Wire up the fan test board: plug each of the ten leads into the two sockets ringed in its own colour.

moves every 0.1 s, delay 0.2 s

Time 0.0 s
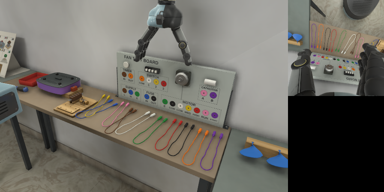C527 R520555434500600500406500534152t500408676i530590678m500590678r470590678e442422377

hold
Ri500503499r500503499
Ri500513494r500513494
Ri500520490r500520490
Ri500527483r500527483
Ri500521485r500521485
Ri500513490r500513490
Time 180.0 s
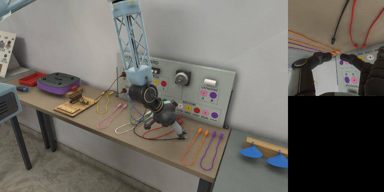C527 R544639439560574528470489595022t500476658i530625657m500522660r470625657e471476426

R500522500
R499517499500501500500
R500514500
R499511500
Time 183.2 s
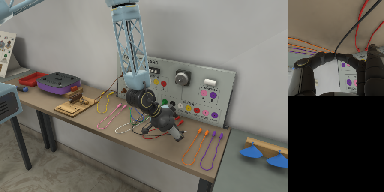C527 R542639437561574528469489595004t500482658i530606672m500510662r470594676e470477427

R492453517501483501500t500515491m500476483
R492459519500482501500t500517489m500473480
R491480523500481501500t500519488m500471478
R489501527500481501500t500521486m500468474
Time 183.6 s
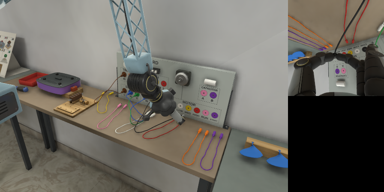C527 R538620444552575542448488585004t500482658i530602674m500510662r470594676e467458412

R485519528500481501500
R482525528501480501500
R480528529501480502500
R483529531500481502500
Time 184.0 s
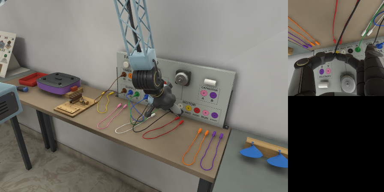C527 R533623454540575552430488570004t500482659i530602674m500510662r470594676e470459409

R493527536500485501500e518529502
R505523540500489500500
R514515537500494500500
R516508533
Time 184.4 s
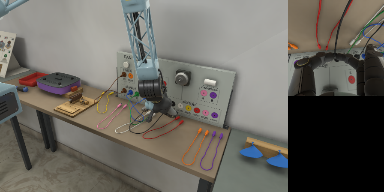C527 R528634468525576560415487552004t500482659i530602674m500510662r470594676e478470409

R515502528
R514500524
R510500515m500468475
Rt500518489i500505497m500472480r500497501
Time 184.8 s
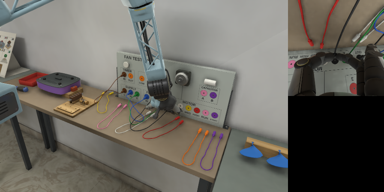C527 R534637481523576561414487549004t500482659i530602674m500510662r470594676e481478412

R500499500t500515491i500504498m500477484r500496502
Rt500511494m500482489
Ri500503498r500500501
Rr500502499
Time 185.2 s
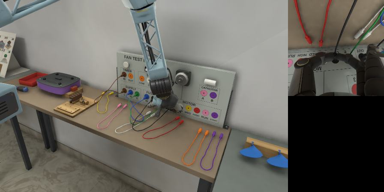C527 R536637484523576561414487549004t500482659i530604673m500510662r470592677e482479413

hold
R499499501
hold
hold
hold
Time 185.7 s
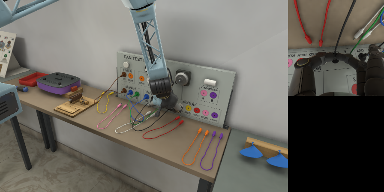C527 R536637484523576561414487549004t500482659i530606672m500510662r470593677e481479413

R501500503500499500500
R502499506
R503499507501499500500t500513493m500480487r500502500
R503499506t500515491m500477484
R504500505500499500500t500516490m500474482
